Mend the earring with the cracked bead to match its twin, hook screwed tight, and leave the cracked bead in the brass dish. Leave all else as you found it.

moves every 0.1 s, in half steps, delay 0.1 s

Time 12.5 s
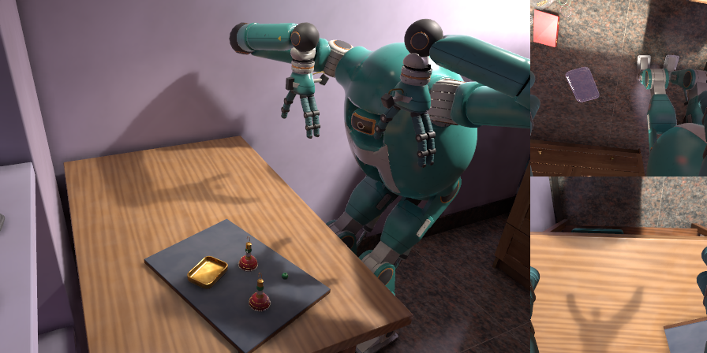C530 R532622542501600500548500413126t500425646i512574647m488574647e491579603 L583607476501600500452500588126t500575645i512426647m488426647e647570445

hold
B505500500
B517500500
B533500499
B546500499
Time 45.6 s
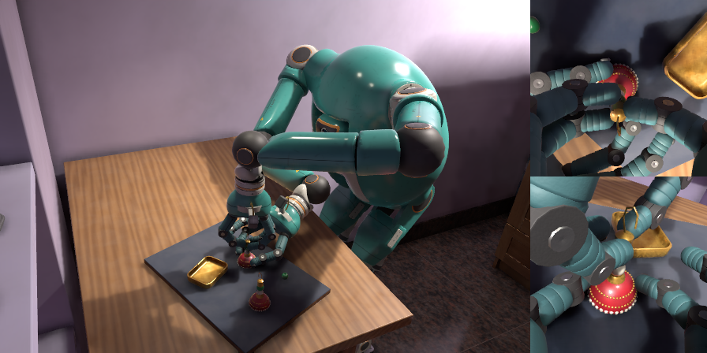C530 R500661445432534435427479565049t500473646i512557647m488520646e506646549 L500655443500600500402500483003t500512629i512493629m488490631e572585426

Rt500504499m500496500 L505502503500390502500e504492499
L505500503502390500500
L503500504502390500500
L501500504502388500500
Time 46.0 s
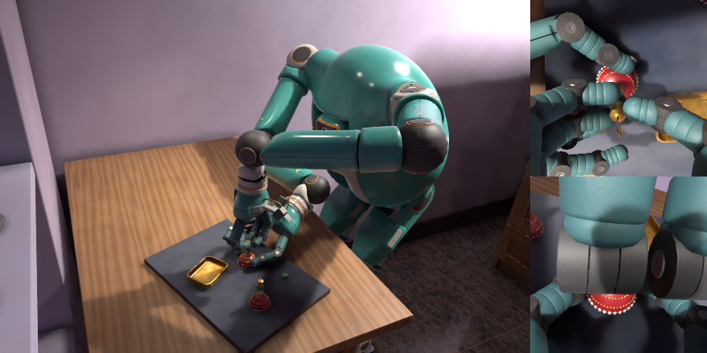C530 R500661445432534435427479565048t500473647i512557647m488519646e506646549 L501655443499600500446499416004t500512629i512493630m488490631e573584426

L501500506502388502500e500494500
L501500506500390502500
L499500506500392500500t500499500
L497502505502390500500i500499500
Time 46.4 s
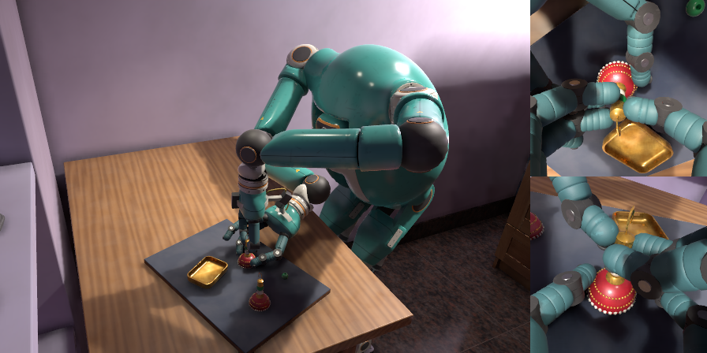C530 R500661445432534435427479565048t500473646i512557647m488519647e506645550 L501655444499600499525500403004t500512629i512493630m488490631e573583426

Re500502500 L497500505502396500500e494492503
L498500502502436500500
Rt500502499m500501500 L500502500500478500500t500498499
Rt500503498 L500502500
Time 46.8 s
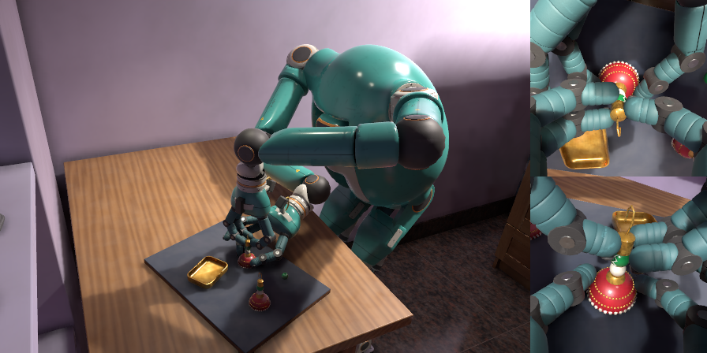C530 R500661445432534435427479565048t500473646i512557647m488519647e506646550 L501655445500600500581500441004t500512629i512492630m488490631e572582426

Rt500503497 Li500501500m500504498
Rt500504497m500499500 Lm500503498
Rt500505498m500497500 Lt500499500i500501500m500501500
Rt500506499m500496499 Lt500501500i500499500m500499500
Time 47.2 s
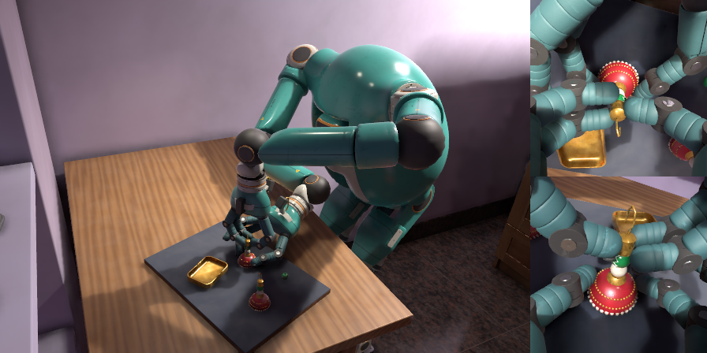C530 R500661445432534435427479565048t500474644i512557647m488521647e506646549 L501655445500600500582500442004t500512629i512492630m488490631e571582426

Lt500503500i500497500m500498500
Lt500504500i500495500m500497500
Lt500505500i500494500m500496500
Li500493500m500494499
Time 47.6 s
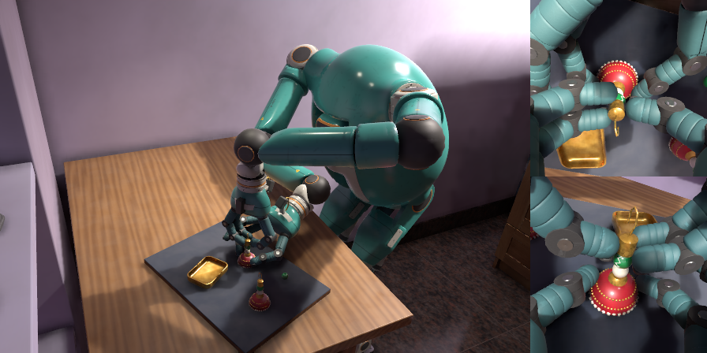C530 R500661445432534435427479565046t500476644i512557647m488521647e506646549 L501655445500600499582500442009t500515629i512490630m488487631e571582426

Rt500498501m500498499 Lm500496499
Rt500497502m500496499 Li500497501
Rm500494498
Rt500498502m500493498 L500500500500506500500i500499501
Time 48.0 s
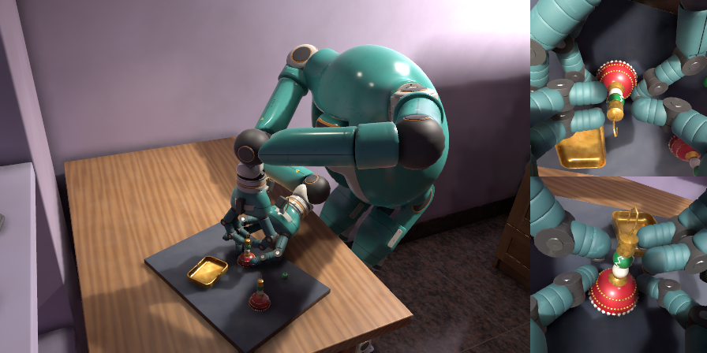C530 R500661445432534435427479565048t500474645i512557647m488521647e506646550 L501655445500600500582500442018t500518629i512484630m488482631e571582426

Rt500500501m500493499 L502500498500544500500m500501500
Rt500503500m500495499 L503500495500586500500
L503500495500606500500
L501500496498608500500e504502497
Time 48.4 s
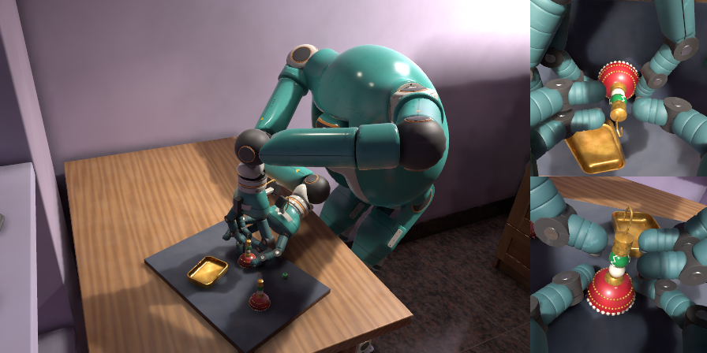C530 R500661445432534435427479565049t500472647i512557647m488518646e506646550 L501655445500600500559500419018t500518629i512483631m488483631e572583426

L501500494498608500500
L499500494498610498500
L499500494498610498500
L497500494500610498500e496500501
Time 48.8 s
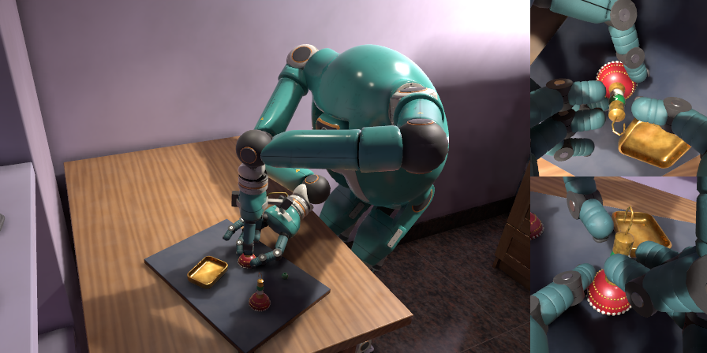C530 R500661445432534435427479565048t500472647i512557647m488518646e506646550 L501655444499600499481499402018t500518629i512483631m488483630e573584426

L497500494500608500500
L495500497500608500500
L495500497498610500500
L494502499498610500500
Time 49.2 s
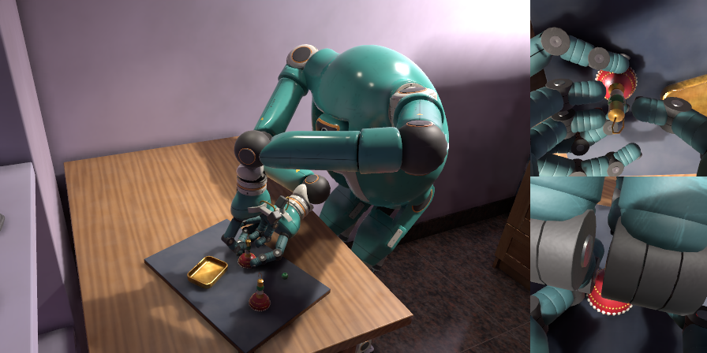C530 R500661445432534435427479565048t500472647i512557647m488519646e506646550 L501655443499600500416500446018t500518629i512483631m488483630e573585426

L494500499498608500500e494500501
L494500501498608498500
L494500503498610498500
Rt500503498m500501500 L494500503500610500500
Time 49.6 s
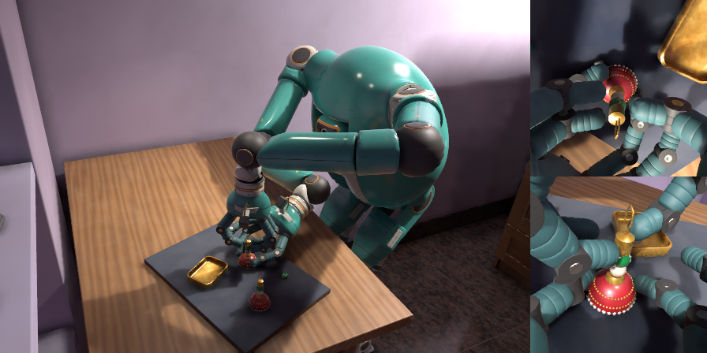C530 R500661445432534435427479565048t500473647i512557647m488519646e506647549 L499655443500600500403500525018t500518629i512483631m488483630e571586426

Rt500502497m500502500 L496502503500610500500e498502500
Rm500502500 L497500505498608500500
Rt500503497 L497498505498608500500
Rt500503499m500498500 L499500504498610498500
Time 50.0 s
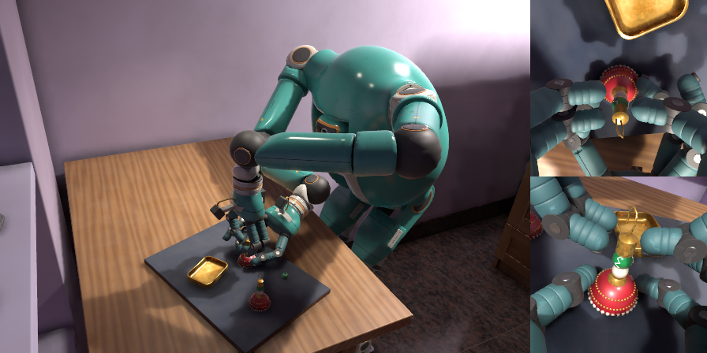C530 R500661445432534435427479565049t500474645i512557647m488521647e506646549 L498655443499600500452500588018t500518629i512483631m488483630e571586426

Rt500503501m500496500 L501500506498610498500e500502500
L501502506500608498500
L501500506500608500500
L503500506500608500500e500498500
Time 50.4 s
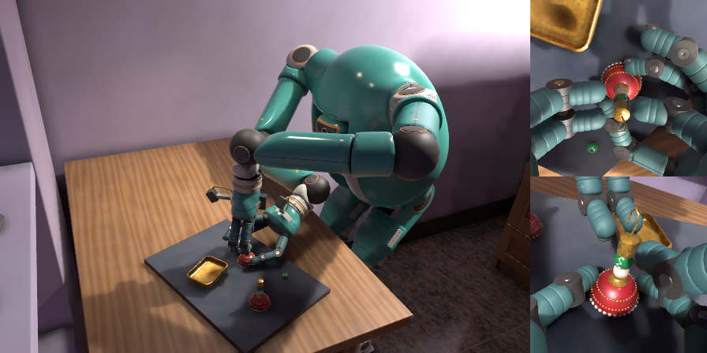C530 R500661445432534435427479565047t500475645i512557647m488521647e506646549 L498655445500600500532501595018t500518629i512483631m488483630e570588426

L505500503498610498500
L505500503498610498500
L506500501500608500500
L506502499500602500500
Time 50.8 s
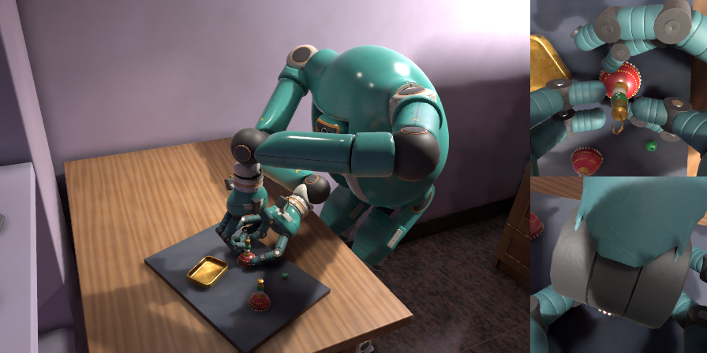C530 R500661445432534435427479565047t500475645i512557647m488521648e506646549 L499655446500600499591501542018t500518629i512483631m488483630e571588426

L504500499500564500500
hold
L500500500500504500500
hold
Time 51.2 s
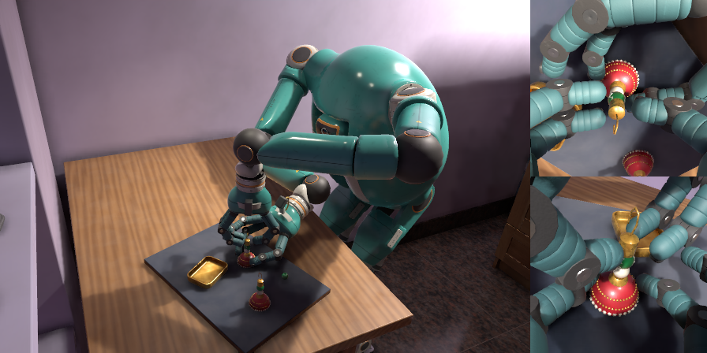C530 R500661445432534435427479565047t500475645i512557647m488521648e506646549 L500655446499600500600501495018t500518629i512483631m488483630e572589425

hold
Lt500496500i500504500m500504500
L498502502t500495500i500505500m500505500
Li500505500m500505500
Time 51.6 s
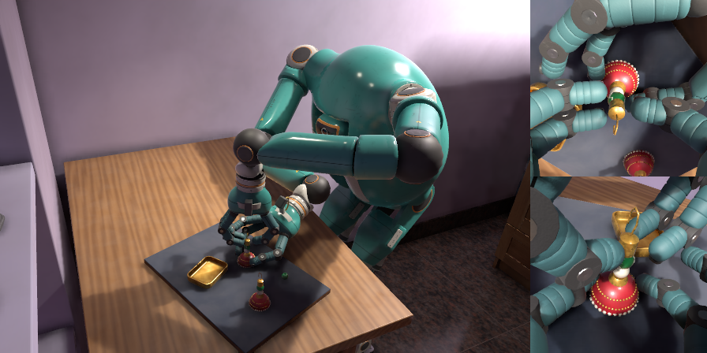C530 R500661445432534435427479565047t500475645i512557647m488521648e506646549 L500655446499600500600501494014t500516629i512485631m488485631e572589425

L498500502500492500500t500497500i500505500m500505500
L498500500500456500500t500497500m500503500e494490503
L496500499500418500500t500501500i500500499m500500499
L496500499502402500500t500500499i500501499m500501499
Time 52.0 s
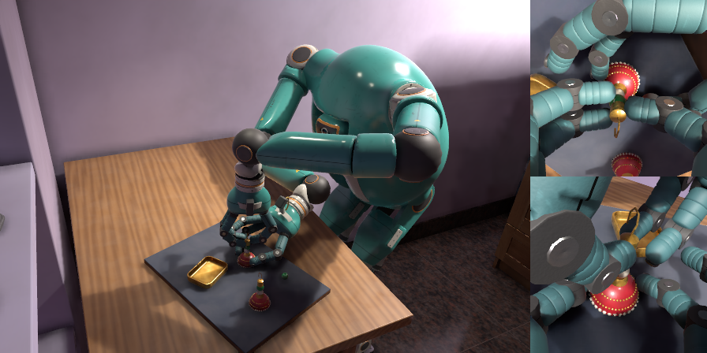C530 R500661445432534435427479565047t500475645i512557647m488521648e506646550 L499655446499600500599501516006t500513630i512490631m488489631e571588426

L495502497502398500500t500498497i500502498m500503498
L495500497500396500500t500497497m500504498
L495500497500396500500t500496498i500503499m500505498
L497498496500398502500e502494500
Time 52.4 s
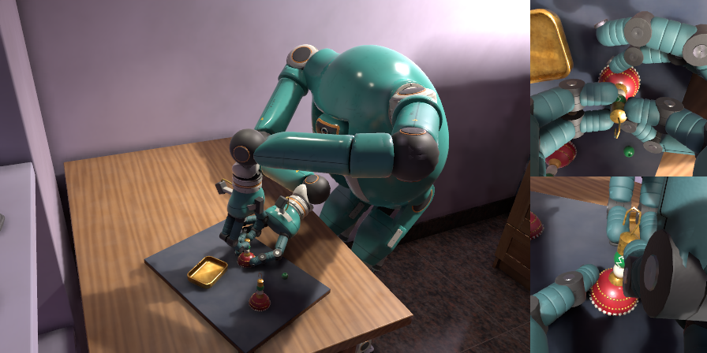C530 R500661445432534435427479565047t500475645i512557647m488521648e506646550 L498655445500600500560500580005t500513628i512491629m488490630e570588426

L497498494500398502500i500502500
L499498494502398502500t500496499i500502500
Rt500498500m500497498 L499500494502396502500e504494499
Rt500497500m500496498 L501500494502396500500m500505498
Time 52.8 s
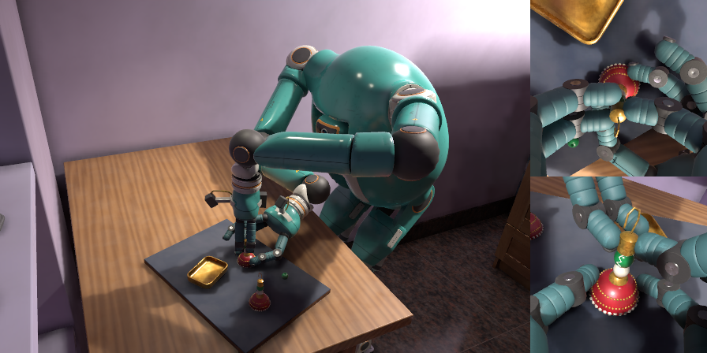C530 R500661445432534435427479565047t500475645i512557647m488521648e506646549 L498655444499600500487500599003t500512628i512494629m488490630e570588426

Rt500497500 L501500494500398500500
Rt500498501m500494498 L501500496500396500500t500497499
Rt500500501m500494498 L503500495502396502500e506494499
Rt500503500m500494498 L505500495502398502500t500498500i500499501m500504499
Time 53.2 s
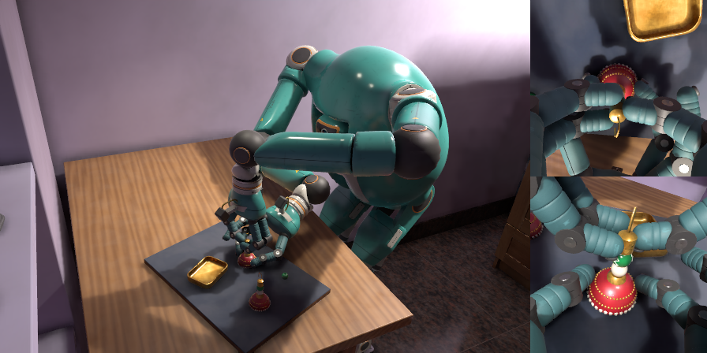C530 R500661445432534435427479565050t500472646i512557647m488520646e506646549 L499655443500600500421500562002t500511629i512494629m488490630e570587426

L506502497500398500500
L506502499500398500500t500499499m500503499
Rt500505498m500501501 L504500499502398500500i500499501e504494499
Rt500507497 L504502501502396500500i500498501
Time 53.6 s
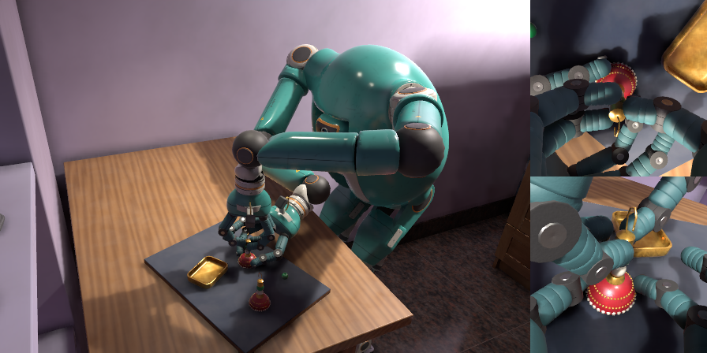C530 R500661445432534435427479565049t500472646i512557647m488519646e506646550 L500655443499600499400499490003t500512629i512494630m488489631e572586426

Rt500508497m500501501 L504502501500396500500t500499500
Rt500508498m500499501 L505500503500396500500e504492499
Rt500506499m500496500 L505500503502396502500
Rt500504500m500494498 L503502504502396502500t500499499
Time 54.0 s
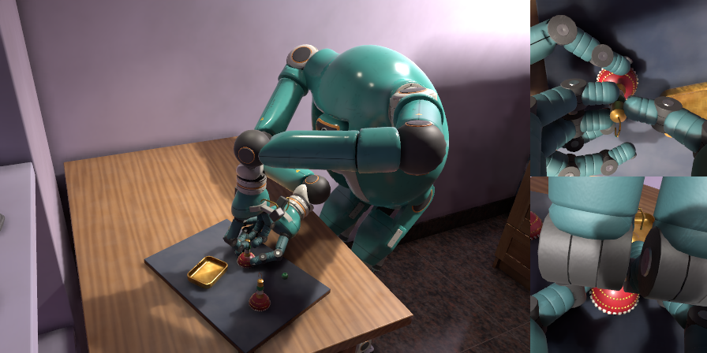C530 R500661444432534435427479565046t500477644i512557647m488522648e506646549 L501655444499600499436499423004t500512630i512492630m488490631e572584426

L503502504502404500500
L502502502500442500500
L502500500500480500500t500498499i500501499
hold
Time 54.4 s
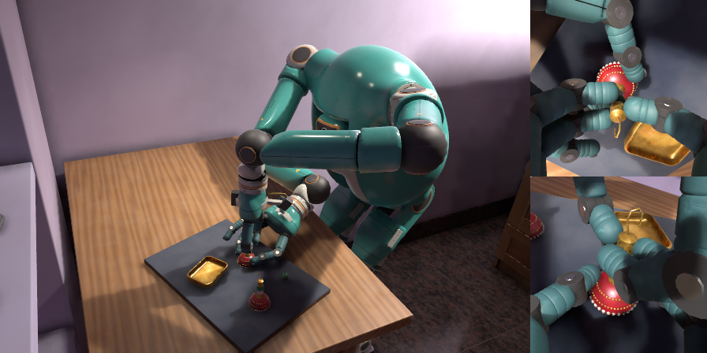C530 R500661445432534435427479565046t500476645i512557647m488521647e506646549 L501655444499600499486499401004t500512629i512492630m488490631e573584426

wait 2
L500500500
L500498500
L500496500
L500494500
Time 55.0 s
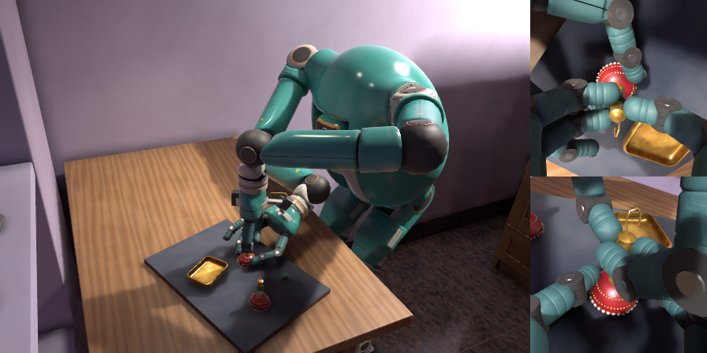C530 R500661445432534435427479565046t500476645i512557647m488521647e506646549 L501655444499600500486500401004t500512629i512493630m488490631e573584426

L500490500
L500490500
L498494500
hold
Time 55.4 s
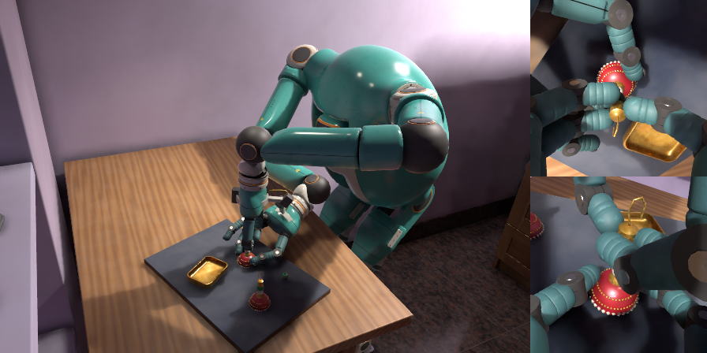C530 R500661445432534435427479565045t500477645i512557647m488521647e506646549 L501653444499600500486500401004t500512629i512493630m488490631e573583426

hold
hold
L498486488500502500500
L495474470500508500500e504486501
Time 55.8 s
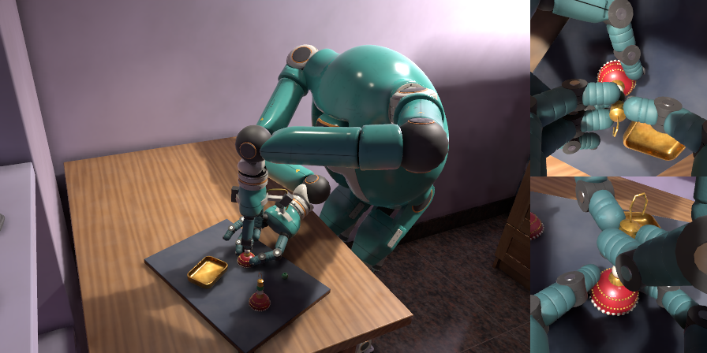C530 R500661445432534435427479565045t500477645i512557647m488521647e506646550 L501653444499600500486500401004t500512629i512493630m488490631e573583426

L488478441500516498500e496492503
L482498418500524498500e490504502
L481524412500526498500
Rt500495501m500497499 L482540422500522500500
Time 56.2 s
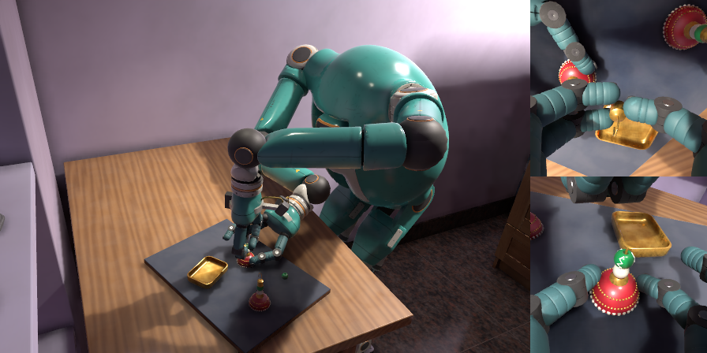C530 R500661445432534435427479565045t500477645i512557647m488521647e506646550 L498650430500600500473500404004t500512629i512493630m488490631e572583426

Rt500492501m500496499 L489560447500516500500
Rt500491501m500494498 L493566473m500504498
Rt500494500m500493498 L496556490498504500500
Rt500499499 L500538498
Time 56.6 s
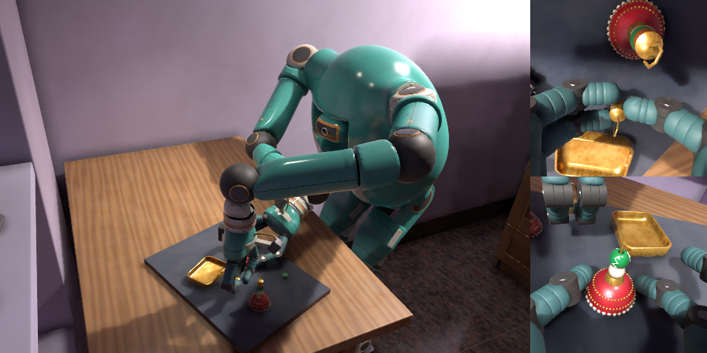C530 R500661445432534435427479565052t500469646i512557647m488518646e506646550 L496662420501600500463501407004t500512629i512493630m488490631e569589426

Rt500506499m500497500 L500518500
Rt500510499m500501501
Rt500510499m500503501
Rt500510499m500504501
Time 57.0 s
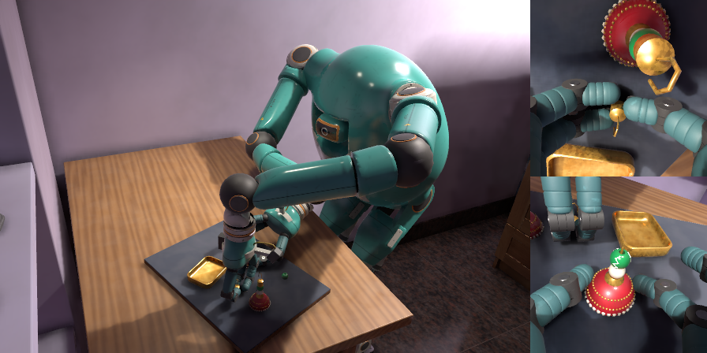C530 R500661445432534435427479565049t500472646i512557647m488519647e506646550 L496666420500600500463500407004t500512629i512493630m488490631e568591426

Rt500510498
Rm500498498 L500502500
Rt500504499m500494498 L500506500500500502500
L500508500
